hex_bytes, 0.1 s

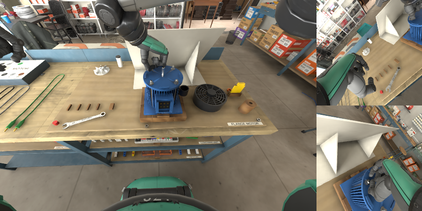R -17 234 368, -1 100 0, 84 1 54, 0, tips 9 41 101, 18 62 107, 7 43 70, -10 41 63, -21 39 57. L -337 135 221, 0 100 0, -15 0 -99, 11, tips 18 -28 107, 17 -66 107, 6 -43 74, -10 -40 66, -21 -39 60. Base. Head -2 43. Camera 412, 0 78 63, 100 0 0

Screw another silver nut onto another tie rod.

8057FA80B81280758ECCC7F87E38008008008008008038318017FC81B800800800800800800800800800E238008008008008008008008008008008008008008008007FF802804800800
